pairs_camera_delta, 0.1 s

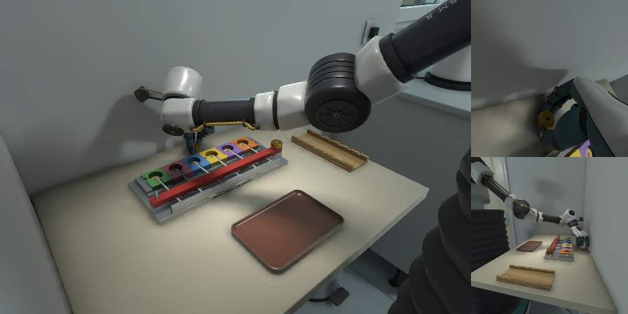R -112 -32 816, -2 85 53, 14 -52 84, 25, tips 15 25 125, 24 64 126, 7 66 125, -10 40 66, -21 39 60. Base. Camera 425, 2 -85 -53

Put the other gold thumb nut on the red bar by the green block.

position x=+0 y=+0 z=+0 grip=-18 thumb thumb_x=+2 thumb_y=+20 thumb_z=-6 index index_x=-1 index_y=-7 index_z=-3 middle middle_x=-1 middle_y=-9 middle_z=-4 ring ring_x=+0 ring_y=+0 ring_z=-3 little little_x=+1 little_y=+0 little_z=-3 | base forward=+0 left=+0 turn_left=+0.0
